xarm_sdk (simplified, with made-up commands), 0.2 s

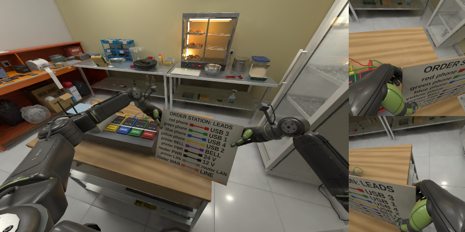R 515 -146 187, -32 69 -65, 86 -7 -50, 56, tips 15 12 124, 21 82 125, 4 82 125, -13 83 122, -27 85 109. L 541 209 182, -43 -60 -67, -86 7 50, 55, tips 15 -12 124, 21 -82 125, 4 -82 125, -12 -83 122, -27 -85 109. Base. Head 16 39. Camera 107 23 629, 75 21 -63, 27 -96 0
right.set_servo_cartesian([514.9, -145.6, 186.5, -142.6, -34.7, 61.9])
right.set_gripper_position(491)
right.move_thumb(15.1, 11.6, 124.2)
right.move_index(20.8, 82.1, 125.3)
right.move_middle(4.1, 82.1, 125.0)
right.move_ring(-12.7, 82.9, 121.7)
right.move_little(-27.2, 85.2, 109.1)
left.set_servo_cartesian([540.6, 208.6, 182.3, 143.2, -33.4, -72.1])
left.set_gripper_position(488)
left.move_thumb(15.1, -11.8, 124.1)
left.move_index(20.7, -81.7, 125.3)
left.move_middle(4.2, -82.2, 125.0)
left.move_ring(-12.3, -82.8, 121.9)
left.move_little(-27.1, -84.9, 108.8)
base.move(0.0, 0.0, 0.0)
head.move(15.6, 39.0)

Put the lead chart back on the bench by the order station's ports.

right.set_servo_cartesian([513.3, -150.1, 186.4, -142.6, -34.7, 61.9])
right.set_gripper_position(430)
right.move_thumb(15.1, 17.6, 124.2)
right.move_index(20.8, 77.1, 125.3)
right.move_middle(4.1, 77.1, 125.0)
right.move_ring(-12.7, 77.9, 121.7)
right.move_little(-27.2, 80.2, 109.1)
left.set_servo_cartesian([539.1, 204.1, 182.0, 143.2, -33.4, -72.1])
left.set_gripper_position(433)
left.move_thumb(15.1, -16.8, 124.1)
left.move_index(20.7, -76.7, 125.3)
left.move_middle(4.2, -77.2, 125.0)
left.move_ring(-12.3, -77.8, 121.9)
left.move_little(-27.1, -78.9, 108.9)
base.move(0.0, 0.1, 0.0)
